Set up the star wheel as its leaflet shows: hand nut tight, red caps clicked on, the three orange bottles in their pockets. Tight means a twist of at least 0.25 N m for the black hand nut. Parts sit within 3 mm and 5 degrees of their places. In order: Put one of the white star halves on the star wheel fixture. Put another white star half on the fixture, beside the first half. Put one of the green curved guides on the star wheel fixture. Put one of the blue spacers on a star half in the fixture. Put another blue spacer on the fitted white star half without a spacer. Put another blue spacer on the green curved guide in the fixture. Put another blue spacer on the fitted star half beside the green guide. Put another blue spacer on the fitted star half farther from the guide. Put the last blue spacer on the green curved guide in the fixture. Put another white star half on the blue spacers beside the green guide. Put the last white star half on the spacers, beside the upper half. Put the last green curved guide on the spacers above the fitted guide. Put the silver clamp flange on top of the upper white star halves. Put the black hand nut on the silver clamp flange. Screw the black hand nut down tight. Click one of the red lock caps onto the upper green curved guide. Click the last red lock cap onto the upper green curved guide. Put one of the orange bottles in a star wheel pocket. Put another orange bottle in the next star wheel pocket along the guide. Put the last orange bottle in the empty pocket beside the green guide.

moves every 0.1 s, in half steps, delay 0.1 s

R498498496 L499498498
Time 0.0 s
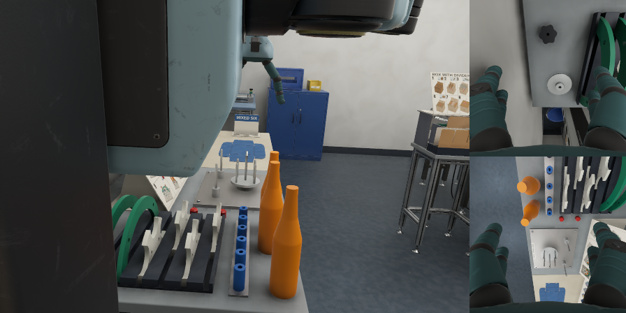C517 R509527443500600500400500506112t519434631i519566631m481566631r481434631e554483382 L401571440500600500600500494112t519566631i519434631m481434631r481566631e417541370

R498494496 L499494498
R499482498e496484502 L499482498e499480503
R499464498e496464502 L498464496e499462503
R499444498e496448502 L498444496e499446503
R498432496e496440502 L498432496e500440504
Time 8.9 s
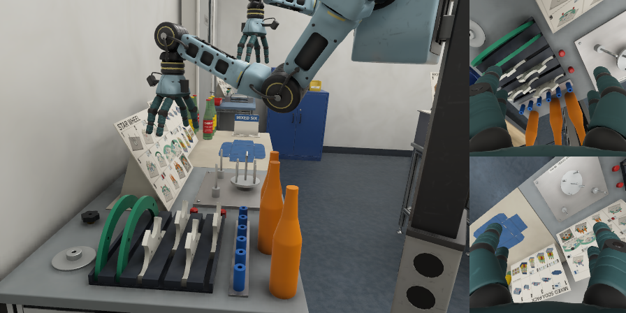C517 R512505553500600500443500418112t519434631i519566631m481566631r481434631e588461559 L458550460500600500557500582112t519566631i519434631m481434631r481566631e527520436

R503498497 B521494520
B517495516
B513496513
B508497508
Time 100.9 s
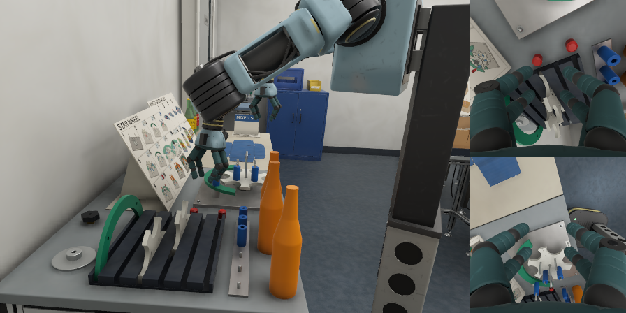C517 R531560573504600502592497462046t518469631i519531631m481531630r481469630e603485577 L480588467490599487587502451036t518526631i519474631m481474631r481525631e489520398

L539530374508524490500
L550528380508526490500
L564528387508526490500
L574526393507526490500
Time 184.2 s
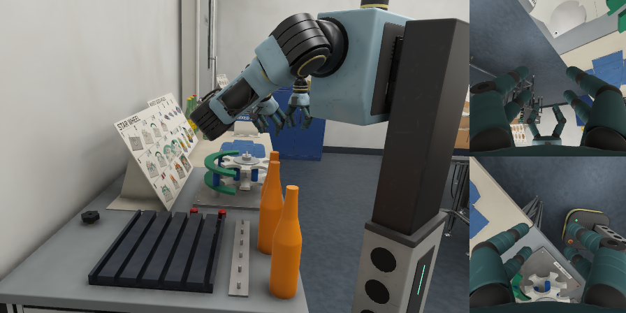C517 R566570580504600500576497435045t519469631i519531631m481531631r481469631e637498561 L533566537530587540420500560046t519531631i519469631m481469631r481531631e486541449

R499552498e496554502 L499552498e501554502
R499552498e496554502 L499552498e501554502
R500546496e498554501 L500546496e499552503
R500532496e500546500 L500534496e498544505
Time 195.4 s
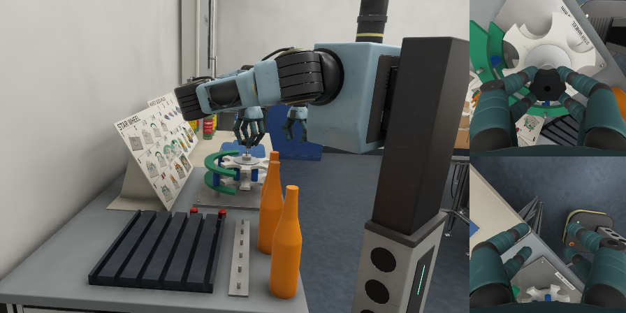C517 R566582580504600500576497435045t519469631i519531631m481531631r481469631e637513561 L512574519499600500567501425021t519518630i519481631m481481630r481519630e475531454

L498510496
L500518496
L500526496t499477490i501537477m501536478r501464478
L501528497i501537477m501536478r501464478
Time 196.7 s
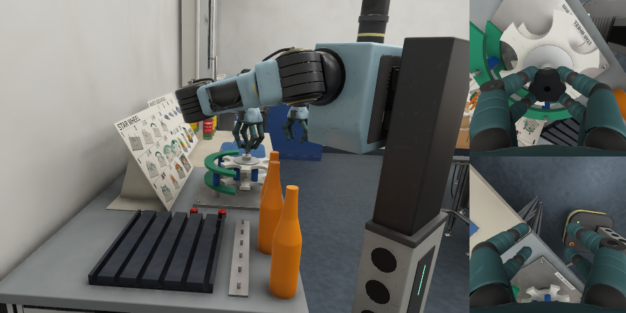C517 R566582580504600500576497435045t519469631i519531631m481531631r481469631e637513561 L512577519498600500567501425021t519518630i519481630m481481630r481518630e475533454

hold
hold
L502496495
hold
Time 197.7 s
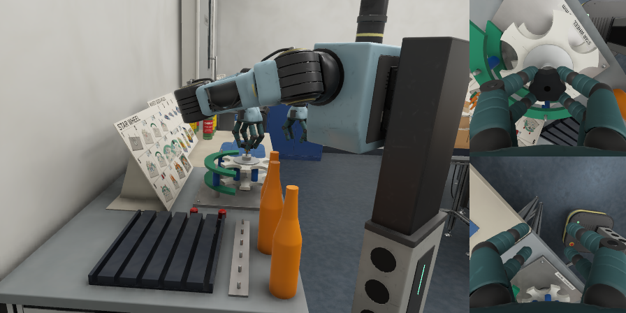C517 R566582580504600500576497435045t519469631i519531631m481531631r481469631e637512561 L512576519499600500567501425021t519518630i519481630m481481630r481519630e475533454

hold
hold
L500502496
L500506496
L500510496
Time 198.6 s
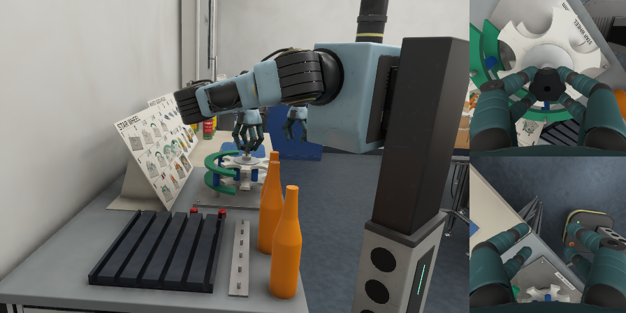C517 R566582580504600500576497435045t519469631i519531631m481531631r481469631e637512561 L511578519499600500567501425021t519518630i519481630m481481630r481519630e475534453

hold
hold
hold
L501502497498546501500
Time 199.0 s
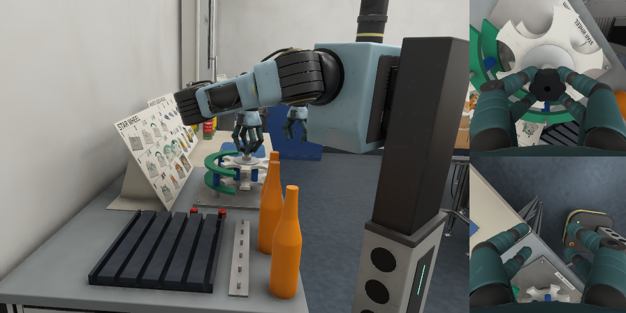C517 R566582580504600500576497435045t519469631i519531631m481531631r481469631e637512561 L511579519499600500567501425021t519518630i519481630m481481630r481519630e475534453

L501502497498592501500
L501502497498628501500e495480503
L501502497497640499500
L501502497497644499500
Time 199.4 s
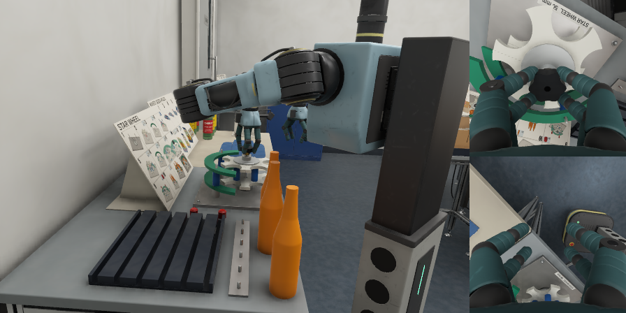C517 R566582580504600500576497435045t519469631i519531631m481531631r481469631e637513561 L511579519498600500525500403020t519518630i519481630m481481630r481519630e474533453

L501502497497646499500
L501502497498648501500
L501502497498648501500
L501502497498648501500e498478505
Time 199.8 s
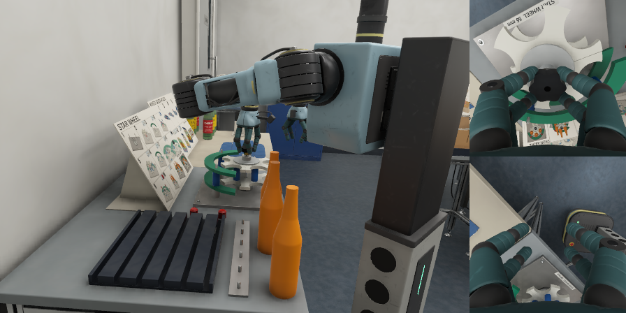C517 R566582580504600500576497435045t519469631i519531631m481531631r481469631e637513561 L511579519499600500446499416020t519518630i519481630m481481630r481519630e473530453

L501502497498646501500
L503502497498646501500
L503502497498646501500
L503502497498648501500
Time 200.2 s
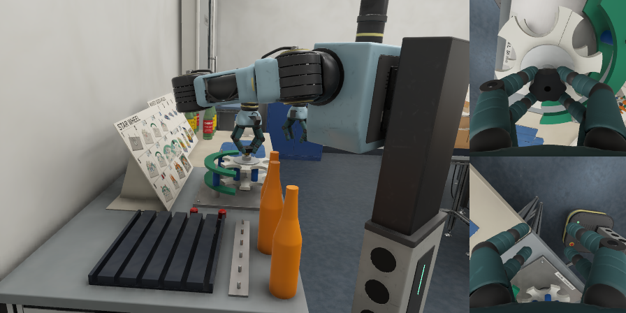C517 R566582580504600500576497435045t519469631i519531631m481531631r481469631e637512561 L511580519499600500402499482021t519518630i519481630m481482630r481519630e473527453

L503502497499648503500
L503502497499648503500
L503502497499646503500e500484504
L503502497498646501500
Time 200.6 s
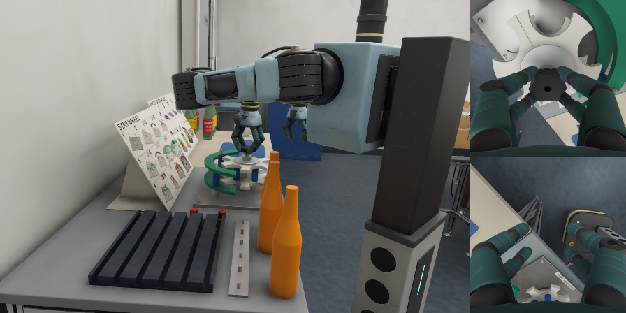C517 R566582580504600500576497435045t519469631i519531631m481531631r481469631e637512561 L511580519499600500420499560021t519518630i519481630m481482630r481519630e472525453

L503502497498646501500
L503502497498648501500
L503502497498640501500t500481492i500529486m500528486r500471486
L503502497500606500500t500494498i500510497m500510497r500490497
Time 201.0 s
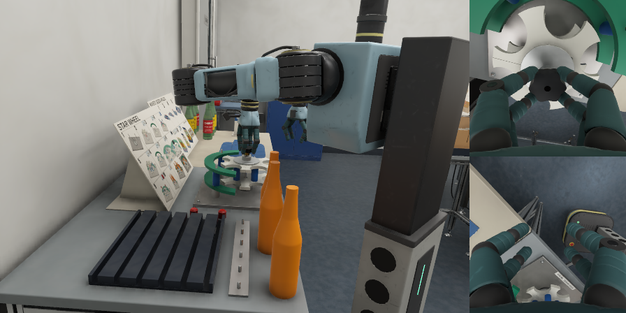C517 R566582580504600500576497435045t519469631i519531631m481531631r481469631e637512561 L511580519499600499489500599021t519518630i519481630m481482630r481519630e472523454

L500502496500564500500t500501500i500499500m500499500r500501500
L500502496500526500500t499503500i500497500m500497500r500503500
L501502497501504502500t499505500i500496500m500495500r500505500
L501502497501494502500t499510500i500490500m500490500r500510500
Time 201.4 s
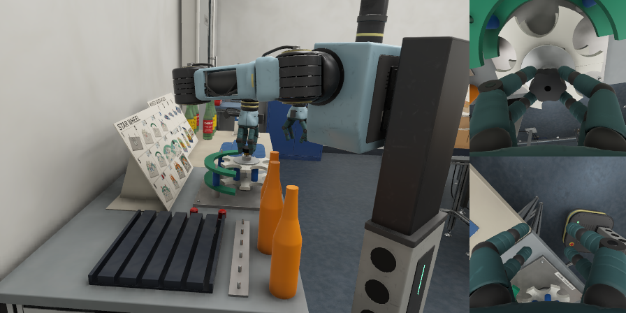C517 R566582580504600500576497435045t519469631i519531631m481531631r481469631e637512561 L511580519499600499525501597026t519521630i519478631m481479630r481522631e472523454

L501500497503482501500t500512501i500490500m500490501r500510501
L500498496502446499500t500508501i500494500m500493501r500506501e500500500
L500498496502406499500t500502500
L500500496502376499500t500499500
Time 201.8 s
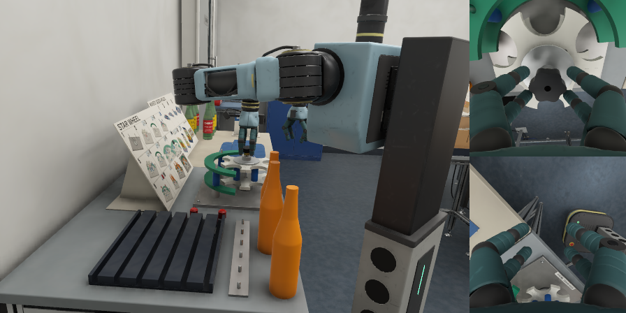C517 R566582580504600500576497435045t519469631i519531631m481531631r481469631e637512561 L511580519498600500508500600046t519532631i519469631m481470631r481531631e472523454

L499500498502362499500
L499500498502356499500e503510503
L499498498500356500500
L501498497501356502500
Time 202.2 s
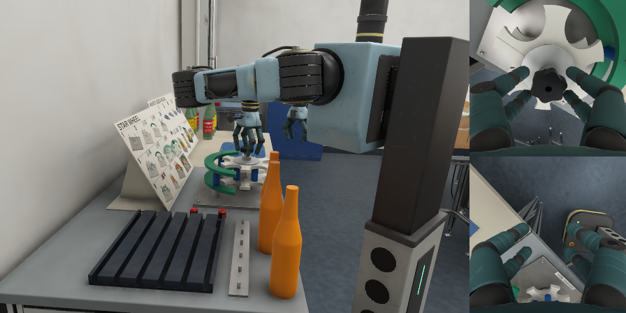C517 R566582580504600500576497435045t519469631i519531631m481531631r481469631e637512561 L511580519499600500437499577045t519530631i519469631m481469631r481531631e472525453

L501500497501356502500
L501500497503356501500e503510501
L498500496502356499500
L498498496502356499500
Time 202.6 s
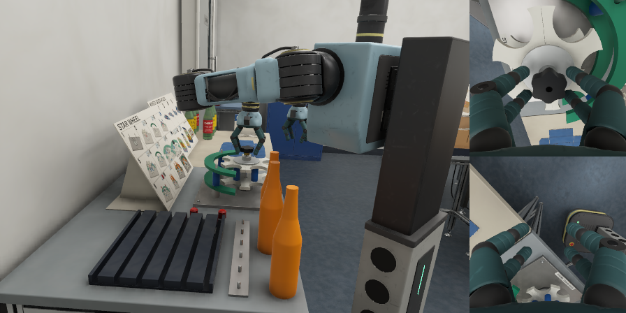C517 R566582580504600500576497435045t519469631i519531631m481531631r481469631e637512561 L511580519498600499400498507045t519530631i519469631m481469631r481531631e473526454

L498500496502356499500
L501500497503356501500e501510497
L501500497503356501500
L501498497503356501500
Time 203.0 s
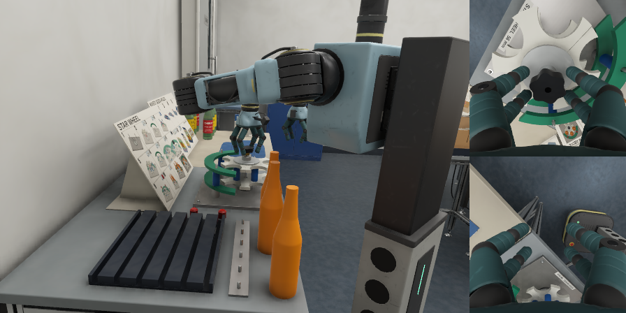C517 R566582580504600500576497435045t519469631i519531631m481531631r481469631e637513561 L511580519498600499427498432045t519530631i519469631m481469631r481531631e473528453

L498498496502354499500
L498500496502354499500
L498500496502356499500
L501500497503356501500
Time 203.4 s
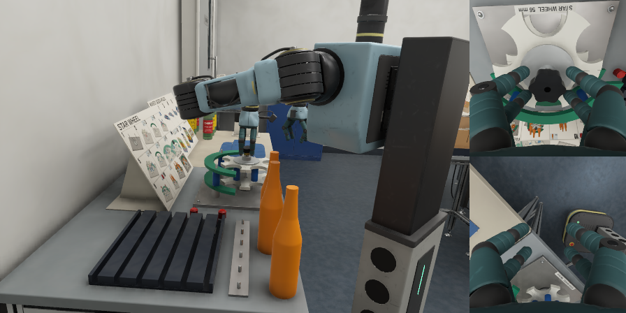C517 R566582580504600500576497435045t519469631i519531631m481531631r481469631e637512561 L511580519499600499500499400045t519530631i519469631m481469631r481531631e474531453

L501498497503356501500e504514500
L501498497503356501500
L501498497503356501500
L499500498503356501500
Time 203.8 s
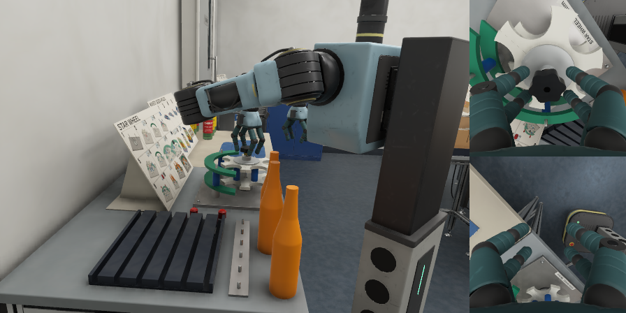C517 R566582580504600500576497435045t519469631i519531631m481531631r481469631e637513561 L511580519499600499573500431045t519530631i519469631m481469631r481531631e475534453

L500500496503356501500
L498500496503356501500e508520498
L500500496503356501500t500495501i500506501m500506500r500493500
L499500498503356501500t500488501i500512501m500512500r500487500
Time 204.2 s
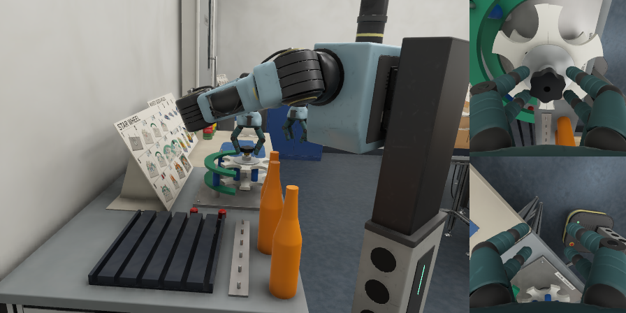C517 R566582580504600500576497435045t519469631i519531631m481531631r481469631e637513561 L511580519499600499600501506044t519530631i519470631m481469631r481530631e476538453

L501500497502362499500t500488500i500512500m500512500r500487500
L501498497502396499500t500488500i500512500m500512500r500489500
L501500497500438500500t500492497i500512496m500512496r500489496
L500500496501476502500t500483492i500526488m500527487r500475488
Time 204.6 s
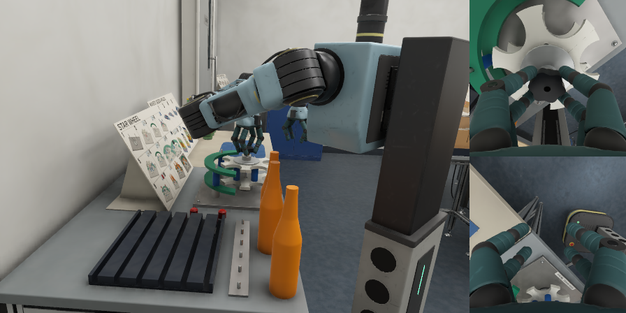C517 R566582580504600500576497435045t519469631i519531631m481531631r481469631e637512561 L511580519499600500572501569025t519521632i519479632m481478632r481519632e478542453

L500500496501498502500t500474486i500538477m500539476r500464477
Li500536478
Lm500537478
Lt499475488i500536478
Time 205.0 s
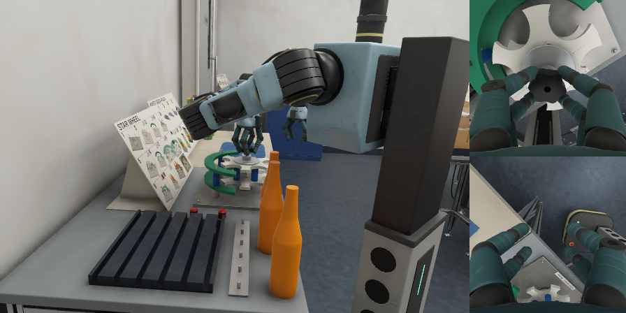C517 R566582580504600500576497435045t519469631i519531631m481531631r481469631e637512561 L511580519498600499569501572022t520519630i519481631m481480631r481517631e478542453

Lr500465479
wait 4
L500494496
hold
hold
L500494496500546500500e492484502
L500494496500592500500
L501494497499628498500
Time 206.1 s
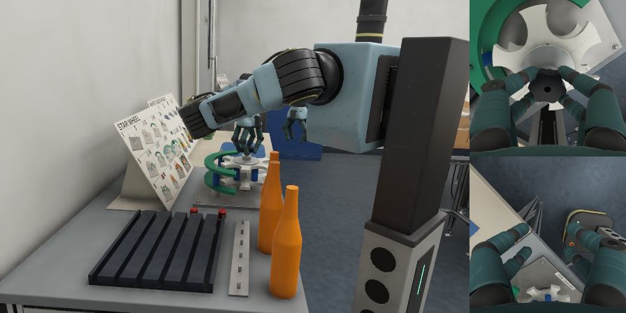C517 R566582580504600500576497435045t519469631i519531631m481531631r481469631e637512561 L511580519498600499577502564022t520519630i519481631m481480631r481517631e478542452

L501494497499640498500
L501494497499644498500
L501494497498646501500e490470502
L501494497498646501500
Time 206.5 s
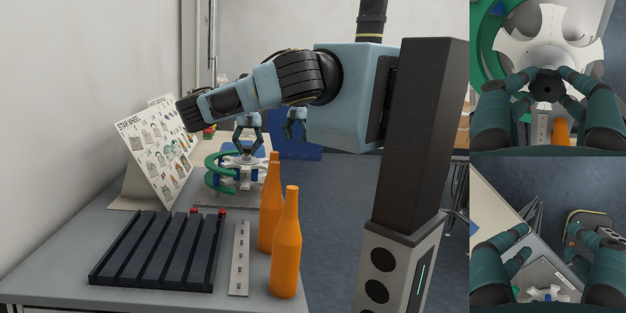C517 R566582580504600500576497435045t519469631i519531631m481531631r481469631e637513561 L511580519499600499600501491021t520519630i519481631m481480631r481517631e476538453

L501494497498646501500
L501494497497646499500
L503494497497646499500
L503494497497646499500
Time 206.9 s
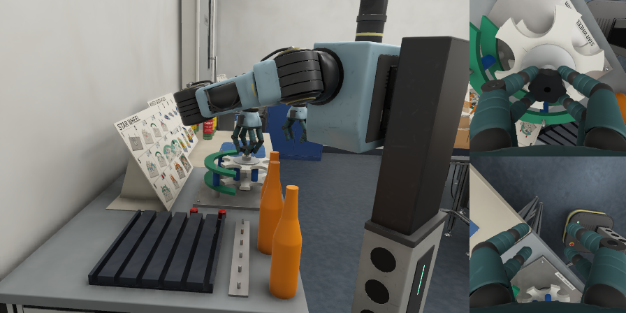C517 R566582580504600500576497435045t519469631i519531631m481531631r481469631e637512561 L511580519498600499561501421021t520519630i519481631m481480631r481517631e475534453

L503494497497644499500e492474502
L503494497497644499500
L503494497498646501500
L503494497498646501500
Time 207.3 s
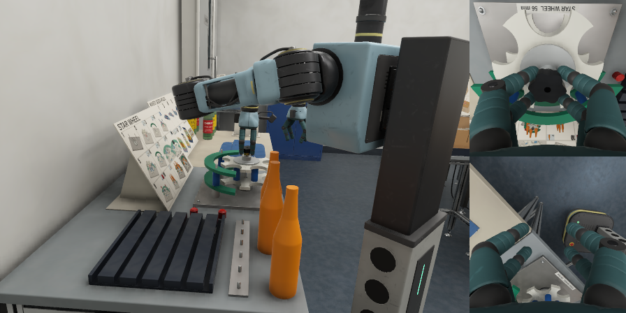C517 R566582580504600500576497435045t519469631i519531631m481531631r481469631e637512561 L511580519499600500484499401021t520519630i519482631m481480631r481517631e474531453

L503494497498646501500i501536478m501537478r501465479
L503494497498646501500
L503496497498646501500
L502496495498646501500e498478505
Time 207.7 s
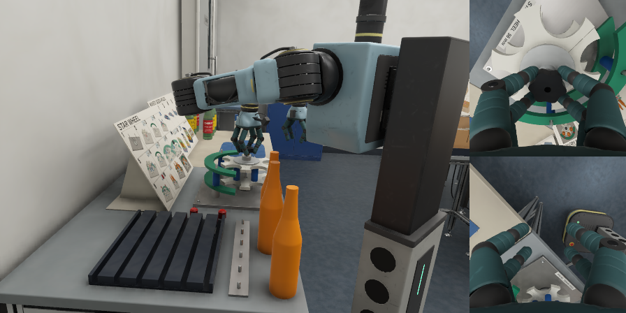C517 R566582580504600500576497435045t519469631i519531631m481531631r481469631e637512561 L511580519499600500417499445021t520519630i519482631m481480631r481518631e473529453

L502494495498646501500
L502494495498646501500i501536478m501537477r501465478
L502494495498646501500
L502496495499644503500i501536478m501537477r501465478
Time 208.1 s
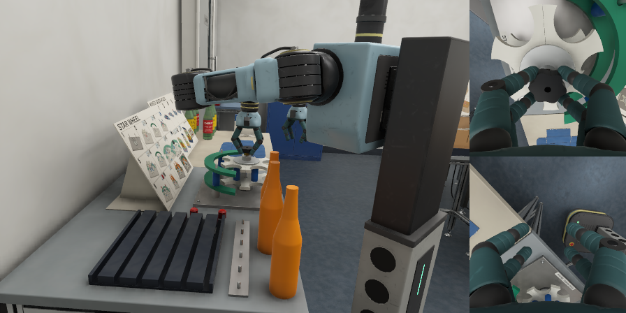C517 R566582580504600500576497435045t519469631i519531631m481531631r481469631e637512561 L511580519499600500403499524021t520519630i519482631m481481631r481518631e472526453

L502496495499644503500t498476489i501536478m501537478r501465478
L502494495499646503500i501536478m501537478r501465478
L502494495498646501500i501535478m501537478r501464478e500484504
L502494495498646501500i501535478m501537478r501464478
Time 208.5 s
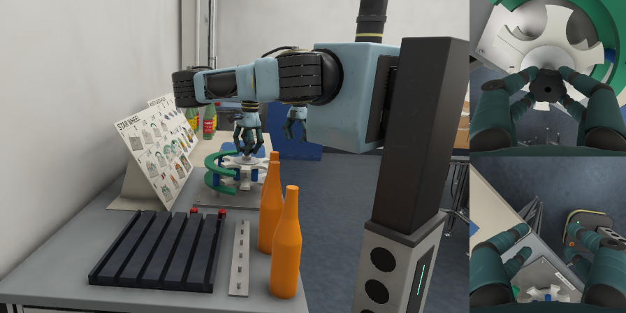C517 R566582580504600500576497435045t519469631i519531631m481531631r481469631e637512561 L511580519499600500451500587022t519520630i519482631m481481630r481518631e472525453

L502496495498638501500t499481492i501528485m501529485r501472485
L502494495500604500500t500493498i500510496m500511496r500490496
L502494495500562500500t500501500i500499500m500499500r500501500
Lt500503500i500497500m500497500r500503500
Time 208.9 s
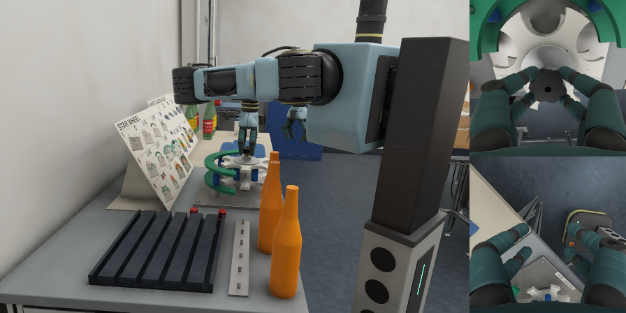C517 R566582580504600500576497435045t519469631i519531631m481531631r481469631e637513561 L511580519499600499520501598023t519521631i519481631m481480631r481519631e472523454

L501496497501502502500t500505500i500495500m500495500r500504500
L501498497501492502500t499510500i500489500m500490500r500511500
L499500498500480500500t499510500i500488500
L499500498502446499500t499505500i500493500m500494500r500507500
